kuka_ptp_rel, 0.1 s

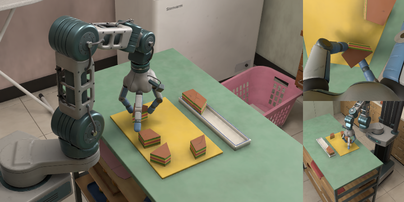R joints 37 -45 -4 125 0 59 -124, 473 -59 67, 0 0 -100, -67 74 0, 43, tips 0 -30 157, 126 0 136, 0 31 159, -126 0 136. Torso joints 530. Base. Camera -356 -944 982, 57 57 -59, 71 -70 1

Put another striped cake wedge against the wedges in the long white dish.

PTP_REL {A1 -0.29, A2 0.90, A3 0.01, A4 -1.58, A5 0.04, A6 1.52, A7 1.86}
GRIP(28.2)
